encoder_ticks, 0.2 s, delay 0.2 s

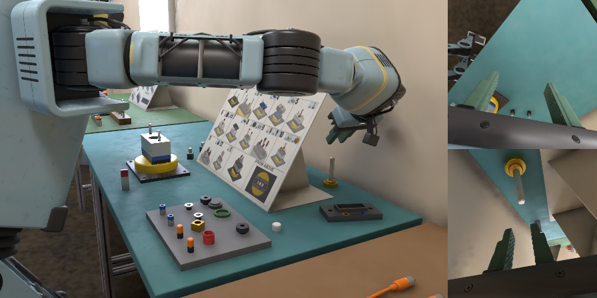R joints 112 59 -103 59 142 -62 100, 622 -422 131, 33 63 -70, -89 46 -1, 25. L joints 126 65 -77 106 -77 111 -36, 442 362 304, 0 0 -100, 99 17 0, 68. Torso joints 435. Base. Camera -266 -879 381, 69 67 -28, 69 -72 -1
3324,2718,881,2721,3665,1341,3189,25,3487,2785,1167,3256,1170,3313,1642,68,435,0,0,2048

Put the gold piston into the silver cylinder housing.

3298,2711,889,2710,3671,1351,3171,25,3487,2785,1167,3256,1170,3313,1642,68,435,0,0,2048
